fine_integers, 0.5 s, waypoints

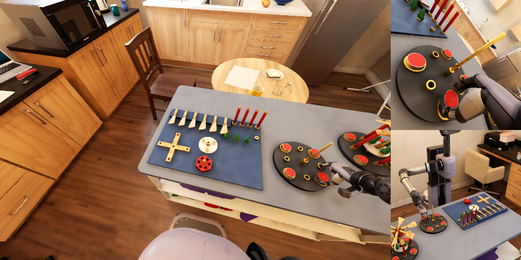R 410 -438 52, 0 1 -100, 99 12 0, 32, tips 12 16 104, 20 61 105, 6 61 105, -8 36 47. Base. Camera 121 13 607, 58 14 -81, 23 -97 0
40998,-43807,5239,-20781,-23506,-73,3205,1242,1625,10425,1981,6102,10515,555,6077,10518,-816,3598,4706,0,0,0

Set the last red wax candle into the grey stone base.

41150,-45050,4559,-20339,-23965,-25,1703,1294,2776,10206,1918,5571,10420,546,5505,10344,-814,3602,4698,-1,-26,0
